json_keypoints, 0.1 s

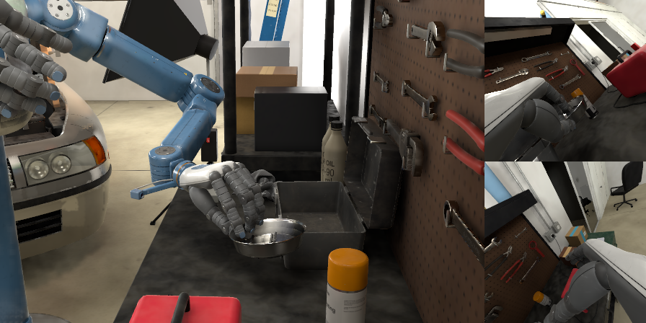R 823 -66 504, 36 78 -51, 86 -49 -15, 136, tips 21 -16 175, 30 148 177, 6 149 178, -18 150 173, -40 147 146. L 778 303 125, 75 8 -65, -66 1 -76, 0, tips 26 -51 176, 36 -72 178, 6 -71 176, -17 -78 172, -39 -73 155. Camera 1545 -371 596, -71 63 -31, 66 75 -1
{"right": {"points": [779.8, -160.4, 564.4, 756.1, -28.0, 515.4, 890.3, -104.8, 492.2], "thumb": [21.2, -15.5, 175.3], "index": [29.9, 148.5, 177.0], "middle": [5.6, 149.2, 177.9], "ring": [-17.8, 149.7, 172.7], "little": [-39.9, 147.0, 145.9]}, "left": {"points": [687.3, 293.4, 203.7, 771.1, 302.8, 117.8, 784.2, 302.7, 132.9], "thumb": [26.1, -50.8, 176.4], "index": [35.7, -71.6, 177.7], "middle": [6.5, -70.8, 176.0], "ring": [-17.1, -78.1, 172.3], "little": [-38.6, -73.2, 155.3]}}

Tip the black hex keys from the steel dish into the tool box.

{"right": {"points": [779.7, -160.6, 564.3, 756.1, -28.1, 515.4, 890.2, -104.9, 492.2]}, "left": {"points": [685.9, 298.0, 226.6, 770.7, 307.7, 141.6, 783.7, 307.6, 156.8], "thumb": [23.6, -86.4, 161.2], "index": [27.8, -52.3, 168.5], "middle": [6.7, -65.0, 172.9], "ring": [-17.1, -73.5, 170.3], "little": [-39.0, -73.6, 155.3]}}
